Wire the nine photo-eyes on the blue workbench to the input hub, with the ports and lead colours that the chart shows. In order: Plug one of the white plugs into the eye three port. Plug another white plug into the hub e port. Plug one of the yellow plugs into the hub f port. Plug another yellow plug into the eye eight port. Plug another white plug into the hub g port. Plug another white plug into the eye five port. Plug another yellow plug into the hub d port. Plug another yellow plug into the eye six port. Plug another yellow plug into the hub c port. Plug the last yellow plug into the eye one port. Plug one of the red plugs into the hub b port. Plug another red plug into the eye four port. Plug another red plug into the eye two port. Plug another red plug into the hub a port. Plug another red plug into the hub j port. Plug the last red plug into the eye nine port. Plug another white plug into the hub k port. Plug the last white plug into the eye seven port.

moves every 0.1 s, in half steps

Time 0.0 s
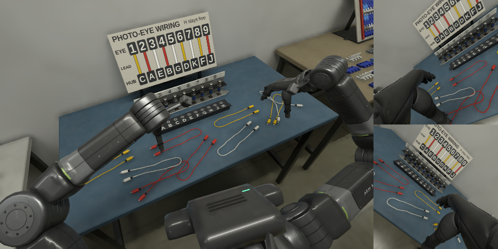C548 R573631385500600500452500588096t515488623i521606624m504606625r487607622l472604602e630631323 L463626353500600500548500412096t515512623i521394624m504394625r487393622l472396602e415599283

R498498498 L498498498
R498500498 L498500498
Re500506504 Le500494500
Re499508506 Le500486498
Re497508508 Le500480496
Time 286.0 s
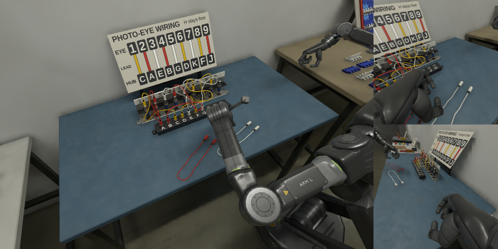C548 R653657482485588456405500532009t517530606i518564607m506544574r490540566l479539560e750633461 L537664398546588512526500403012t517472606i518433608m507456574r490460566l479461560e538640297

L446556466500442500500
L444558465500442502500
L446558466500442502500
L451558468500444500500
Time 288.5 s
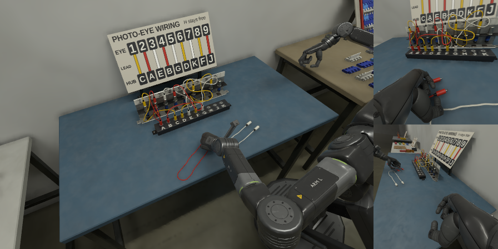C548 R653657482485588456405500532009t517530606i518564607m506544574r490540566l479539560e750633461 L520693392528588538581500441012t517472606i518433608m507456574r490460566l479461560e544631284

L504526521
L503526512
L502520504
L500514500
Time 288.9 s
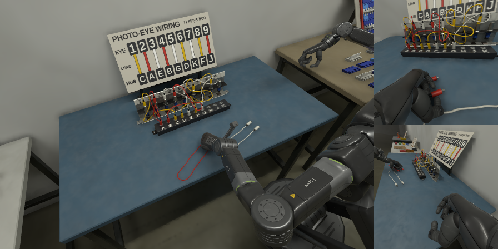C548 R653657482485588456405500532009t517530606i518564607m506544574r490540566l479539560e750633461 L520698395528588538580500441012t517472606i518433608m507456574r490460566l479461560e542636287

L500506498
hold
hold
hold
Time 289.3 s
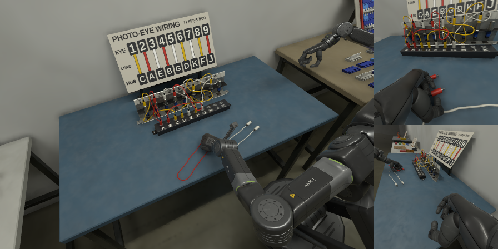C548 R653657482485588456405500532009t517530606i518564607m506544574r490540566l479539560e750633461 L520698395528588538581500441012t518472606i518433608m507456574r490460566l479461560e542636287

hold
Lt500495500i500505500
hold
hold
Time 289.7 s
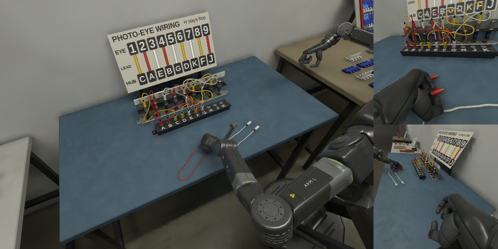C548 R653657482485588456405500532009t517530606i518564607m506544574r490540566l479539560e750633461 L520698394528588538581500441008t518470606i518437608m507456574r490460566l479461560e542636287

Li500505500
Li500505500
Lt499498500
Lt499497500i500501500
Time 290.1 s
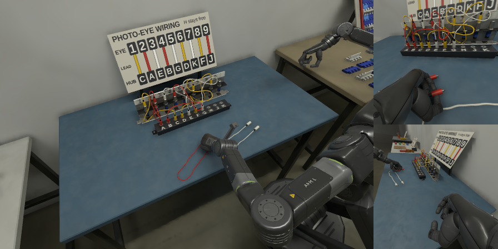C548 R653657482485588456405500532009t517530606i518564607m506544574r490540566l479539560e750633461 L520698394528588538581500441004t518468607i518441608m507457574r490460566l479461560e542636287

Lt500493497i501507497m500500499r500500499l500499499
Lt501486492i503514491m500500497r500500497l500500498
Lt502480488i504520487l501500497
Lm500500497r500500497l501500497
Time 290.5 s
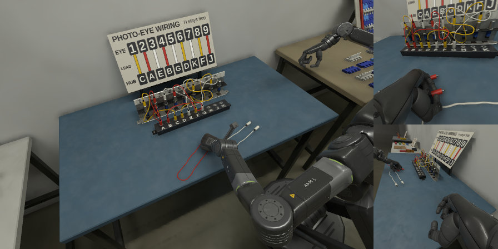C548 R653657482485588456405500532009t517530606i518564607m506544574r490540566l479539560e750633461 L520699394528588538581500441001t518466606i519443607m507456571r490460564l479461558e542636287

Lt502483490i503517489m500500497r500500497
Lt501487493i502514492m500500497r500500497l500500497
Lt501491495i502510495m500500497r500500497
Li501510495m500500497r500500497l500500498
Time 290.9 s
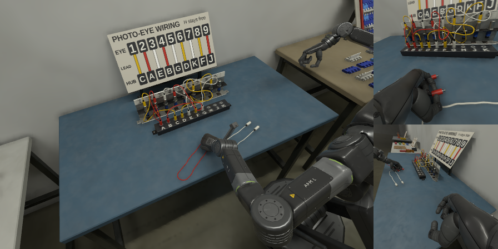C548 R653657482485588456405500532009t517530606i518564607m506544574r490540566l479539560e750633461 L520699394528588538581500441001t518466606i520443608m507456568r490460560l479461554e542636287

L500498502m500500497r500499497l500499498
L500492500m500500497
L500482500
L500468500m500499498r499499498l500499499
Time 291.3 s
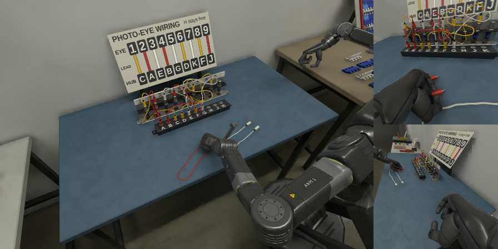C548 R653657482485588456405500532009t517530606i518564607m506544574r490540566l479539560e750633461 L520697395528588538581500441001t518466606i519443608m507456564r491459558l479460552e542635287

L502458500
L502454500
L502458500r500498499l500499499
L500468500
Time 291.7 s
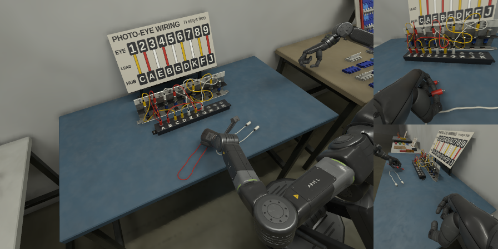C548 R653657482485588456405500532009t517530606i518564607m506544574r490540566l479539560e750633461 L520689395528588538581500441002t518466606i519443608m507455563r490458556l478459551e543633286

hold
hold
hold
L503496506496508504500
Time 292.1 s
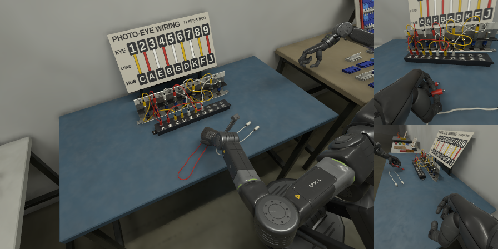C548 R653657482485588456405500532009t517530606i518564607m506544574r490540566l479539560e750633461 L520687395528588538581500441002t518466606i519443608m507455563r490457556l478458551e543632285

L506492517491516509500
L508488531484528518500
L511486544477536524500
L516482552474544529500
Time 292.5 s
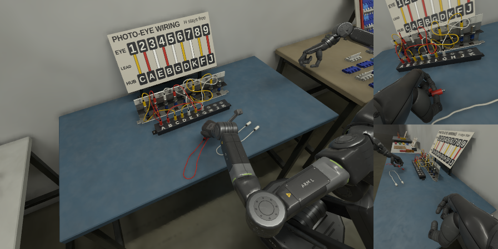C548 R653657482485588456405500532009t517530606i518564607m506544574r490540566l479539560e750633461 L522686401522595521567501425002t518466606i519443608m507455563r490457556l478458551e540639292

L518482554476546533500e473544575
L518480552480548538500
L520482553482548538500
L522482551484548538500
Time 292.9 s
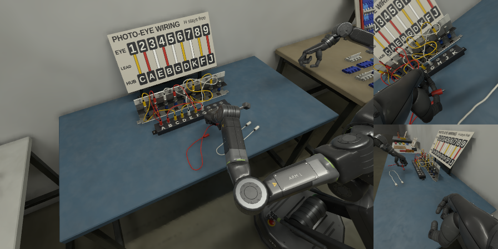C548 R653657482485588456405500532009t517530606i518564607m506544574r490540566l479539560e750633461 L525683410502600504538503408002t518466606i519443608m507455563r490457556l478458551e535647307

L521484549487548541500
L521482549491550543500
L521484547495548542500t501489495i502511495
L521484545499548542500
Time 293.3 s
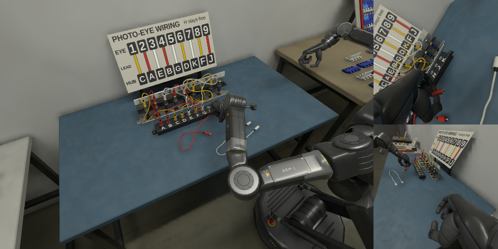C548 R653657482485588456405500532009t517530606i518564607m506544574r490540566l479539560e750633461 L528679420474597502505503400002t518466606i519443608m507455563r490457556l478458551e534650318

L519484544503548543500t501488494i502512494
L519486542507548541500t501487493i502513492
L519486542510548539500t502485492i503514491
L520486540514548540500t502483490i503516489
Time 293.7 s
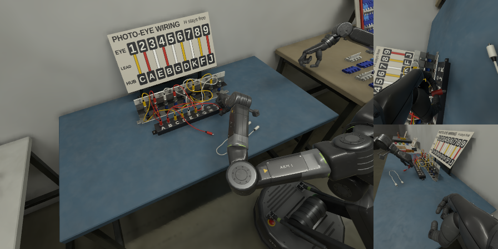C548 R653657482485588456405500532009t517530606i518564607m506544574r490540566l479539560e750633461 L530677429454587516475505403002t517466607i521444608m507455563r490457556l478458551e533651323

L518486540518548540500t503481488i502517488
L516486538520548537500t503479487i504519487
L514488540522548535500
L507492541525548531500
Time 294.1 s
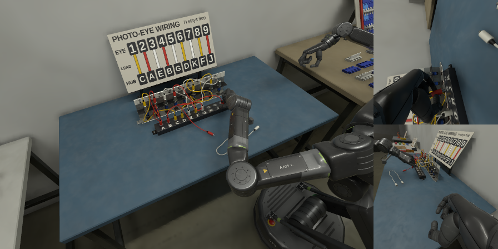C548 R653657482485588456405500532009t517530606i518564607m506544574r490540566l479539560e750633461 L534674439443567547440505420001t517466606i519444608m507455563r490457556l478458551e534652323

L501500542527546529500
L485512547525540525500
L474524551522534521500e496490522
L466530552519524514500t503482489i504517489m500499499
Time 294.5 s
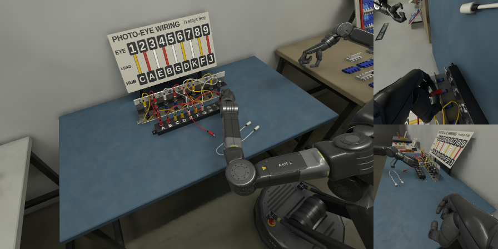C548 R653657482485588456405500532009t517530606i518564607m506544574r490540566l479539560e750633461 L531676450450549571420506440001t517466606i519444608m507455563r490457556l478458551e534652324

L465530544515516510500t502483490i503516490
L476526530507510507500t502484491
L488514515t502486492i503514492
L497504506t501490495i501510495r500500499
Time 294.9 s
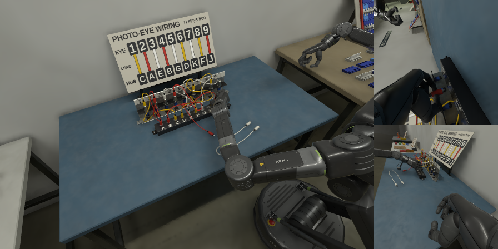C548 R653657482485588456405500532009t517530606i518564607m506544574r490540566l479539560e750633461 L527681456452544576417505445002t518466606i519444608m507454562r490457556l478458551e534655330

Li501509495
hold
hold
hold
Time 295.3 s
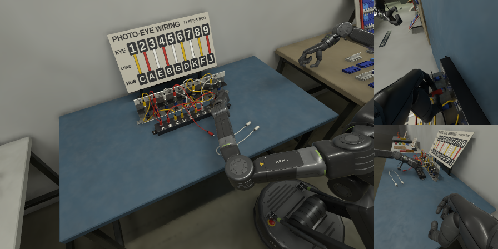C548 R653657482485588456405500532009t517530606i518564607m506544574r490540566l479539560e750633461 L527681457452544576417505445002t518466606i518443608m507454562r490457555l478458550e535656331

hold
L500496496
hold
hold
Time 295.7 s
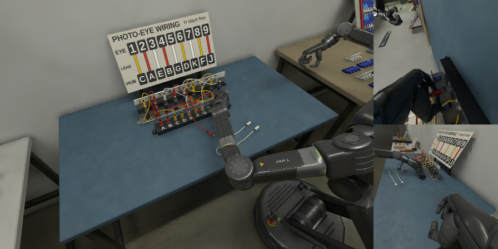C548 R653657482485588456405500532009t517530606i518564607m506544574r490540566l479539560e750633461 L527681456452544576417505445002t518466606i518443608m507454562r490457555l478458550e535656330

L502498498
hold
hold
hold
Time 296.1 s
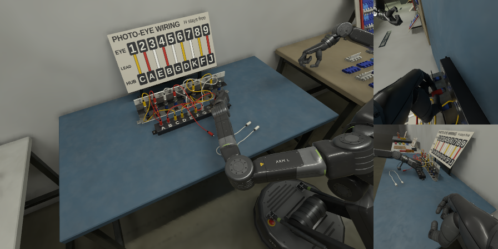C548 R653657482485588455405500532009t517530606i518564607m506544574r490540566l479539560e750633461 L527681456452544576417505445002t518466606i518443608m507454562r490457555l478458550e535656330

hold
L500502496504500500500
L502508496506500503500
L502512496
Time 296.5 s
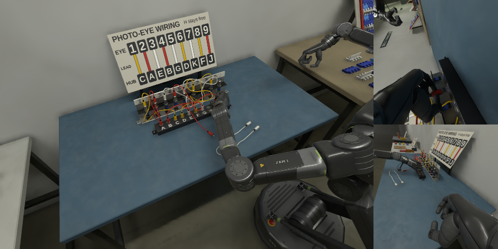C548 R653657482485588456405500532009t517530606i518564607m506544574r490540566l479539560e750633461 L527682456452542577417506445002t518466606i518443608m507454562r490457555l478458550e535657330

L502508498
L500508498502500498500
L498510498504500496500
L498510498505500494500
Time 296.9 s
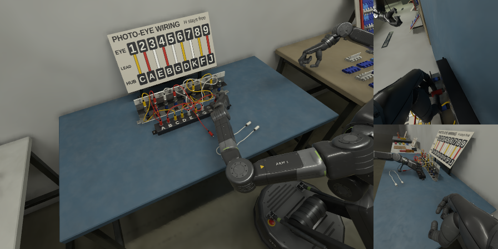C548 R653657482485588456405500532009t517530606i518564607m506544574r490540566l479539560e750633461 L527684456453541578417508445002t517466606i518443608m507454562r490457555l478458550e536659330

L498510498503500494500i502511494r500500501
Lt503487493i503513492
Lt503485492i503514491
L500506498500500500500t503483491i503516490
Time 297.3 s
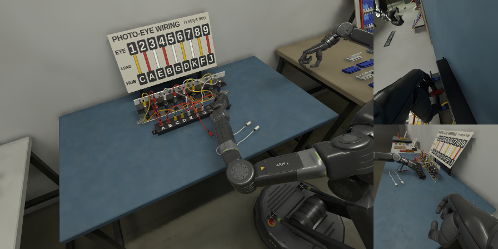C548 R653657482485588456405500532009t517530606i518564607m506544574r490540566l479539560e750633461 L527684456453541578417510445002t517466606i519443608m507454562r490457556l478458551e537661330

Lt503481489i504517488
Lt504480488i504519487
L500506498
L500508498500500498500
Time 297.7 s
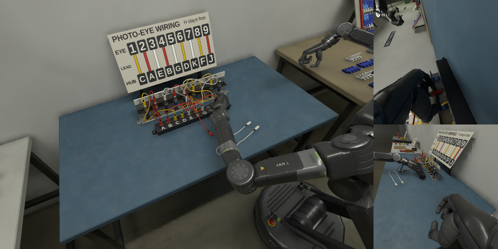C548 R653657482485588456405500532009t517530606i518564607m506544574r490540566l479539560e750633461 L527684456453540579417510445002t517466606i519443608m507454562r490457556l478458551e537661329

L500512500500500496500
L500518500503500494500
L500522500503500494500
L500526498503500494500
